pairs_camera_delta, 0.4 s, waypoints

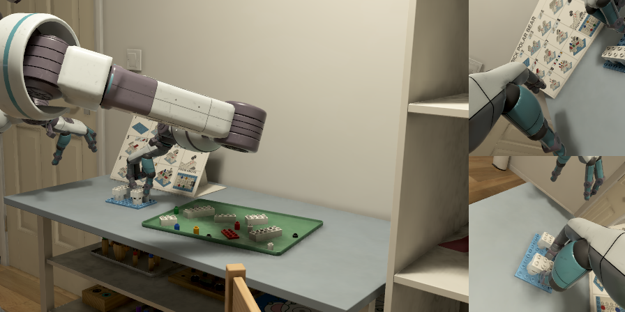R -306 108 1991, -4 98 21, -83 -15 53, 12, tips 21 37 153, 23 82 154, 9 56 79. L -551 -8 2090, -13 76 63, -76 34 -56, 119, tips 22 14 152, 30 -130 154, 6 -130 154. Camera 567, 3 -98 -20

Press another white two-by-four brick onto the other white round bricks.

R: position x=+0 y=+4 z=+1 grip=-12 thumb thumb_x=+3 thumb_y=+28 thumb_z=-9 index index_x=+5 index_y=-28 index_z=-10 middle middle_x=+0 middle_y=+0 middle_z=+0 | L: position x=+0 y=+0 z=+0
